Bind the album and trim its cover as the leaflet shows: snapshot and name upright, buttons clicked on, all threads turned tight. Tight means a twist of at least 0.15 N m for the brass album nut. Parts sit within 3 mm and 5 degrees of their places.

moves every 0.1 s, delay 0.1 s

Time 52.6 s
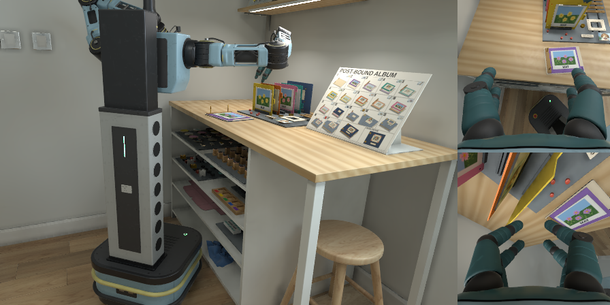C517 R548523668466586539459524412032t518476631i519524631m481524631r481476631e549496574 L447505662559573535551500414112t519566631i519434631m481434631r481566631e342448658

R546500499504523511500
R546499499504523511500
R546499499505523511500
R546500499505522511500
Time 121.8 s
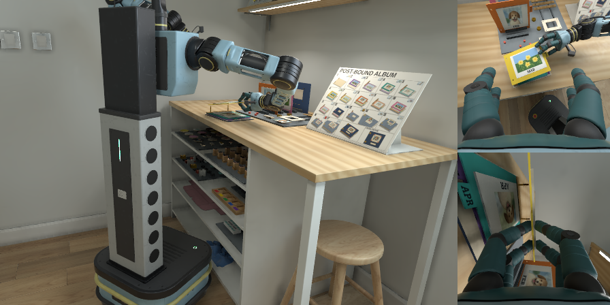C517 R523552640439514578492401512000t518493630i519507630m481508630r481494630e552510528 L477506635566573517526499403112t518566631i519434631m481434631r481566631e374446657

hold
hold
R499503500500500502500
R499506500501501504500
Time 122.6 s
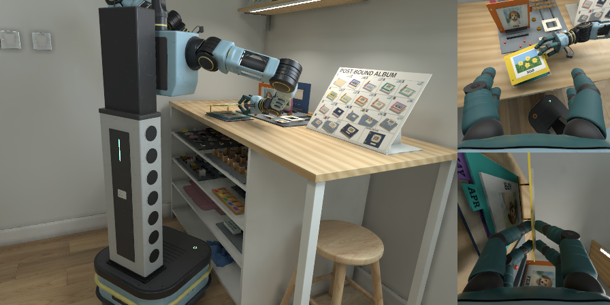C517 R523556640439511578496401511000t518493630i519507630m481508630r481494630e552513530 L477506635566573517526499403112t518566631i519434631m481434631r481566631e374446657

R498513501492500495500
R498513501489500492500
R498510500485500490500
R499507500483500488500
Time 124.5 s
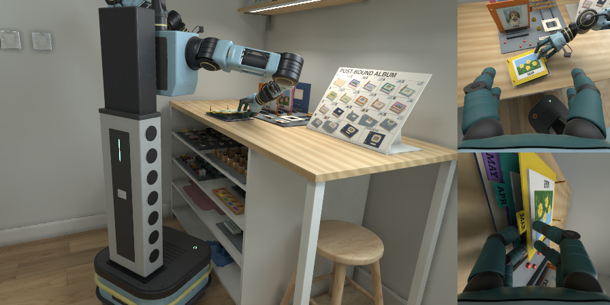C517 R523563641447552567473415545002t518488632i519506629m481508629r481490632e554507532 L477506635566573517526499403112t518566631i519434631m481434631r481566631e374446657

Rt500490499i500514501m500514501r500487499
Rt500490500i500514502m500515502
Rt500494500i500510502m500509502r500492500
Rm500503501
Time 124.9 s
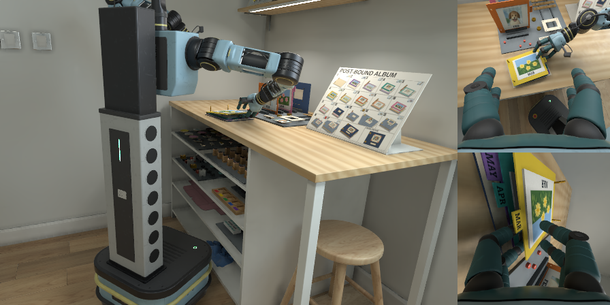C517 R523562641447552567473415545024t518479631i519519630m481522631r481482630e554507532 L477506635566573517526499403112t518566631i519434631m481434631r481566631e374446657

Rr500494501
R500501498
R506499491t501498501r500493501
R512496482i500501500r500493501
R517489474498500498500r500493501
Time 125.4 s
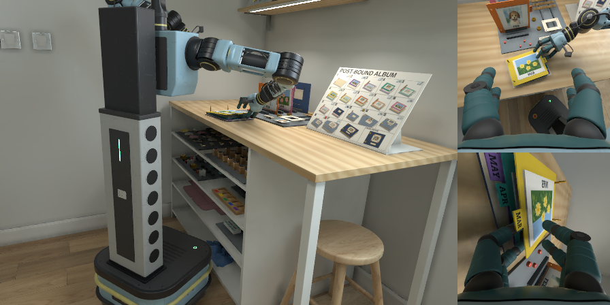C517 R524562639447552567473415545027t519478631i519521631m481522631r481479630e553507531 L477506635566573517526499403112t518566631i519434631m481434631r481566631e374446657

R518480472495500496500r500498501
R515469478491499492500t499501500r500502500
R513462486487498489500
R520465492486495485500
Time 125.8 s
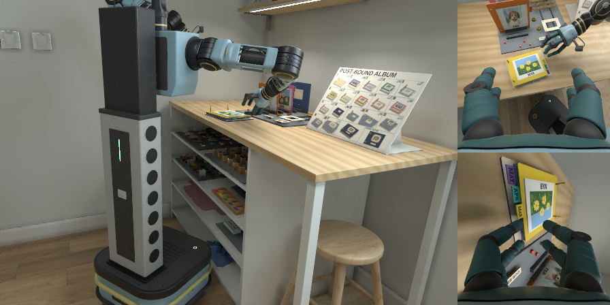C517 R530554631450561562467421551028t518478631i519522631m481522631r481477631e551501523 L477506634566573517526499403112t518566631i519434631m481434631r481566631e374446657

R529474495488492482500r500502500
R538485495491489481500r500501500
R543492494493487480500
R545497493494486480500
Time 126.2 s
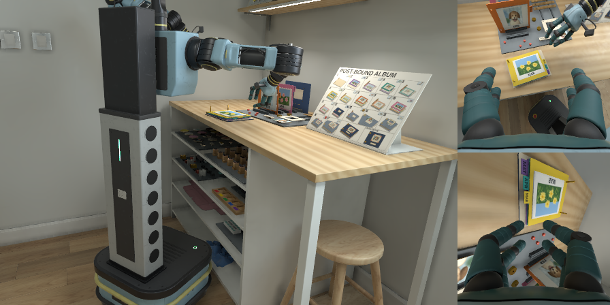C517 R541548629458576549447435555027t518478631i519522631m481522631r481478631e552501526 L477506635566573517526499403112t518566631i519434631m481434631r481566631e374446657

R547498494494485480500
R547499494495485481500
R547499494495485481500e506499517
R545500494495485481500e505499517
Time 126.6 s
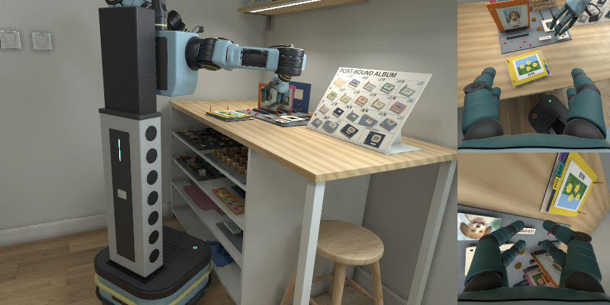C517 R556548626467586539427451547027t518478631i519522631m481522631r481478631e554501531 L477506635566573517526499403112t518566631i519434631m481434631r481566631e374446657

R543500494495486481500e505498517
R536500494496488484500
R528499496497491487500
R517499497498494492500
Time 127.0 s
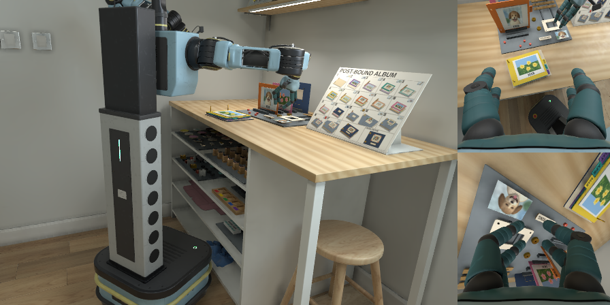C517 R569549624478593531414467538027t518478631i519522631m481522631r481478631e555501535 L477506635566573517526499403112t518566631i519434631m481434631r481566631e374446656

hold
hold
hold
hold
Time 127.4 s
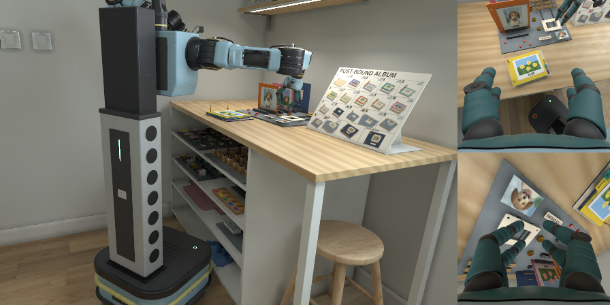C517 R571549624480594529412470536027t518478631i519522631m481522631r481478631e555501536 L477506635566573517526499403112t518566631i519434631m481434631r481566631e374446656

B500501501
B504507511
B511518528
R497499503 B516526541
R496499505499500499500 B517529544
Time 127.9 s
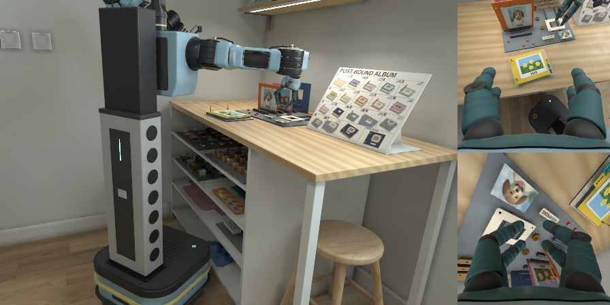C517 R568549632479593529410470532027t518478631i519522631m481522631r481478631e555501545 L473506638565573520530500405112t518566631i519434631m481434631r481566631e368446658

B513524536
B507512519
hold
hold
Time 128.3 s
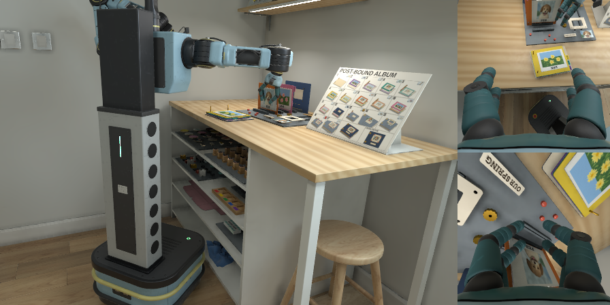C517 R553548658477594525407472523027t518478631i519522631m481522631r481478631e551500567 L458506655563573526539499408112t518566631i519434631m481434631r481566631e354446661

hold
hold
hold
hold
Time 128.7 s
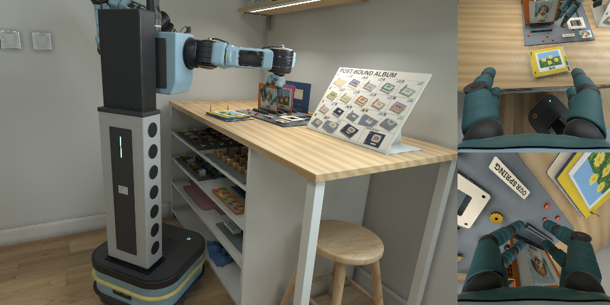C517 R555549656477594526407470523027t518478631i519522631m481522631r481478631e551501567 L460506653563573527539500408112t518566631i519434631m481434631r481566631e354446661

hold
hold
hold
hold
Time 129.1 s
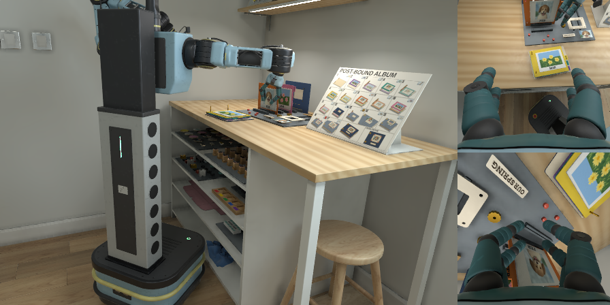C517 R555549656477594526407471523027t518478631i519522631m481522631r481478631e551501567 L460506654563573527539500408112t518566631i519434631m481434631r481566631e354446661

hold
hold
hold
R502487499500499498500
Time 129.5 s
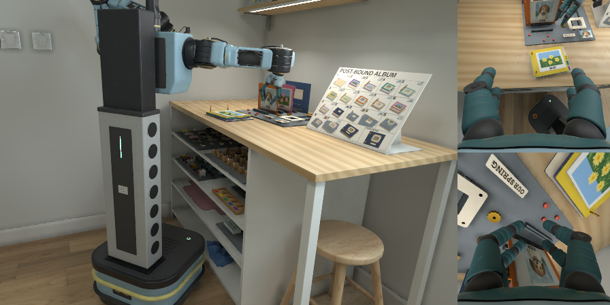C517 R555549656477594526407471523027t518478631i519522631m481522631r481478631e551501567 L460506654563573526539499408112t518566631i519434631m481434631r481566631e354446661

R505473500500497496500
R509456500500495494500
R512444500499494492500
R516436499499493491500
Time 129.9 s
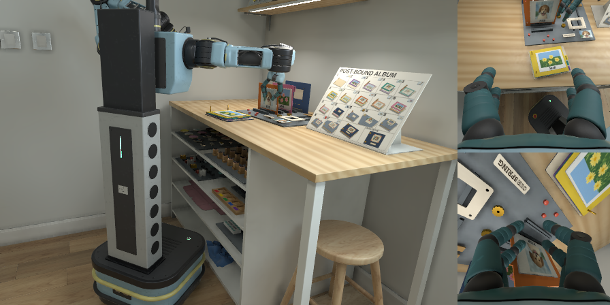C517 R557540656480595525405475520027t518478631i519522631m481522631r481478631e551499569 L460506654563573526539499408112t518566631i519434631m481434631r481566631e354446661

R520434499498491489500
R527440499498489486500
R534449500498487483500
R539463499498486481500
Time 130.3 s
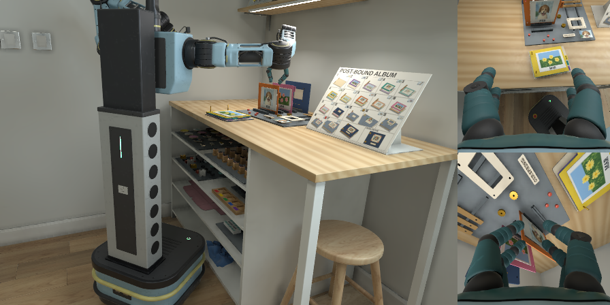C517 R565521656489597522401487510027t518478631i519522631m481522631r481478631e551494576 L460506654563573527539499408112t518566631i519434631m481434631r481566631e354446661

R542474499498485480500
R544485499498485480500
R545492499498485479500
R546496498498485479500
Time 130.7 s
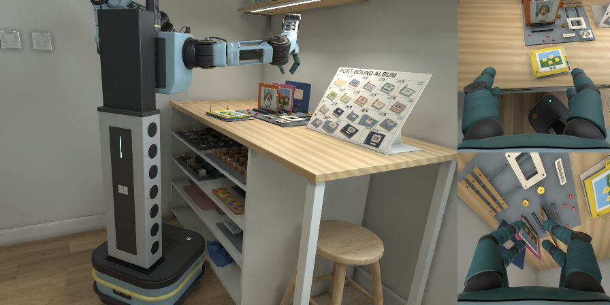C517 R577513656503598520400504496027t518478631i519522631m481522631r481478631e551492580 L460506654563573527539499408112t518566631i519434631m481434631r481566631e354446661

R546500498497484479500
R547505499498484479500
R547511499498485479500
R547523499498485479500
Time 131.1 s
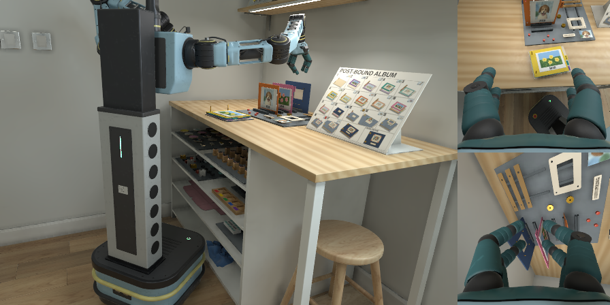C517 R592513655521596520406525478027t518478631i519522631m481522631r481478631e551491581 L460506654563573526539499408112t518566631i519434631m481434631r481566631e354446661

R545536498498486480500
R538550498499489484500
R530559498499492488500e501515488
R523565499500494491500
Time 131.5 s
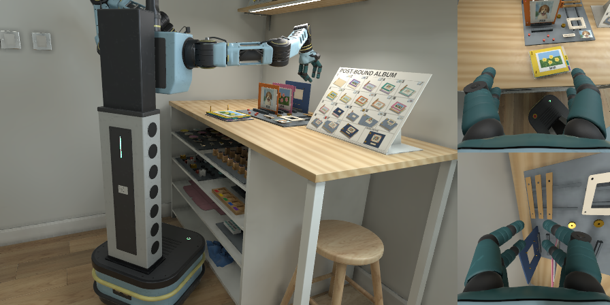C517 R609525655537590522418543463027t518478631i519522631m481522631r481478631e551496578 L460506654563573526539499408112t518566631i519434631m481434631r481566631e354446661

R519568499500495493500
R518566500500496495500
R518561502500497496500
R517549505
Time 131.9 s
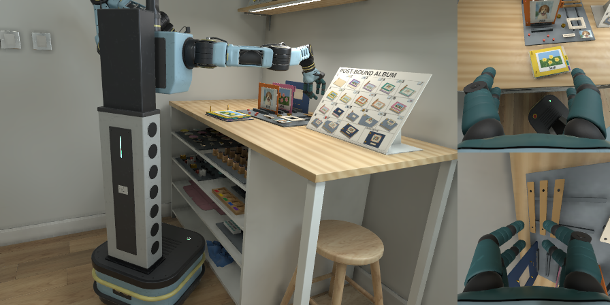C517 R616546656542587524423548458027t518478631i519522631m481522631r481478631e551501578 L460506654563573526539499408112t518566631i519434631m481434631r481566631e354446661

R514538506
R509523504
R504512502
hold
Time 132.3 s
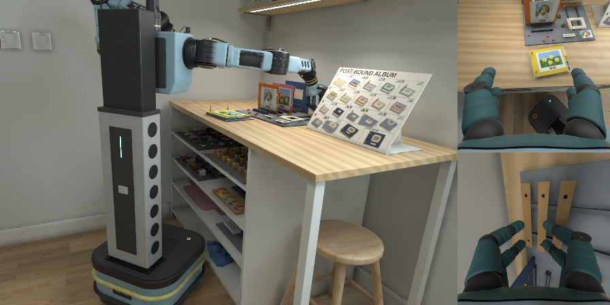C517 R620557657543587524424549458027t518478631i519522631m481522631r481478631e551504582 L460506654563573526539499408112t518566631i519434631m481434631r481566631e354446661

hold
hold
hold
R499504500
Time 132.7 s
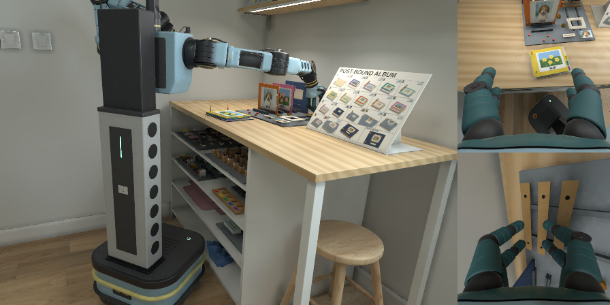C517 R621558657543587524424550458027t518478631i519522631m481522631r481478631e550504583 L460506654563573526539499408112t518566631i519434631m481434631r481566631e354446661

R499509500
R499513500
R498513500
R494509497498500502500
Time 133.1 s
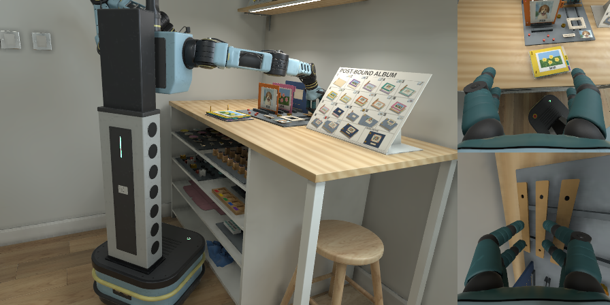C517 R621561658543587524424550458027t518478631i519522631m481522631r481478631e550505583 L460506654563573526539499408112t518566631i519434631m481434631r481566631e354446661

R488505494496500505500
R480502489494500510500
R475502486492500513500
R472501484492500516500
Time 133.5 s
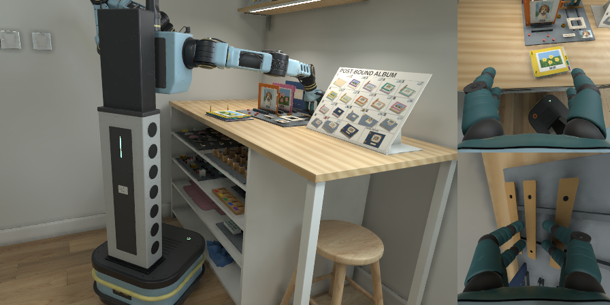C517 R616564655536591520421541455027t518478631i519521631m481521631r481478631e550505583 L460506654563573526539499408112t518566631i519434631m481434631r481566631e354446661

R472501484491500516500
R476501486492500514500
R481499489493500511500
R485493492495500509500
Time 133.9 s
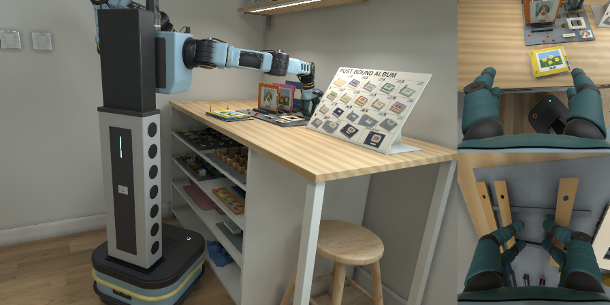C517 R608565651523597513416526453027t518478631i519521631m481521631r481478631e551505582 L460506654563573526539499408112t518566631i519434631m481434631r481566631e354446661

R488487493495500508500
R484487491494500510500
R479491488493500513500
R478495488493500513500
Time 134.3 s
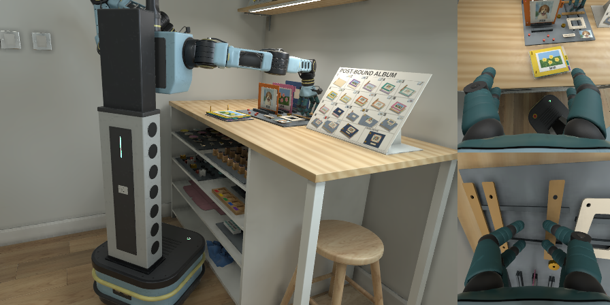C517 R603561648511599506413513452027t518478631i519521631m481521631r481478631e550503583 L460506654563573526539499408112t518566631i519434631m481434631r481566631e354446661

R481497489493500512500
R487498493
hold
hold
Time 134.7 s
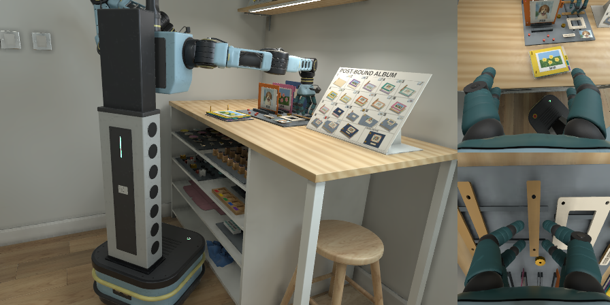C517 R598561645501600500413501451027t518478631i519521631m481521631r481478631e550503585 L460506654563573526539499408112t518566631i519434631m481434631r481566631e354446661

hold
hold
hold
R500506500
R502512500
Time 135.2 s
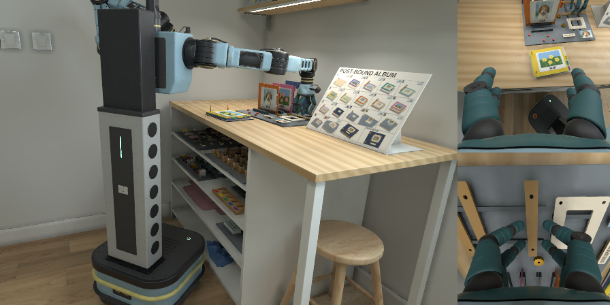C517 R598561645500600500413500451027t518478631i519521631m481521631r481478631e550503585 L460506654563573526539499408112t518566631i519434631m481434631r481566631e354446661

R501516500500499501500
R500515500
R499511500
hold
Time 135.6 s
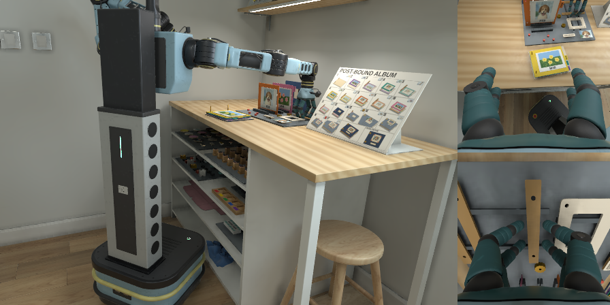C517 R599566645499600500413499451027t518478631i519521631m481521631r481478631e550505587 L460506654563573526539499408112t518566631i519434631m481434631r481566631e354446661

hold
hold
hold
hold
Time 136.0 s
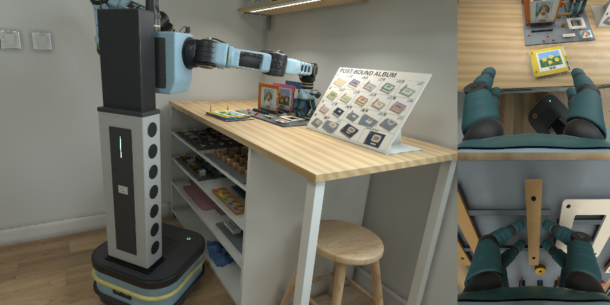C517 R599567645500600500413500450027t518478631i519521631m481521631r481478631e550505587 L460506654563573526539499408112t518566631i519434631m481434631r481566631e354446661

R499500499t501506500i500496500m500495500r500505500
hold
Rt500506500i500496500r500505500
Rt500506499i500496500m500495500r500505500
Rt500506499i500496500
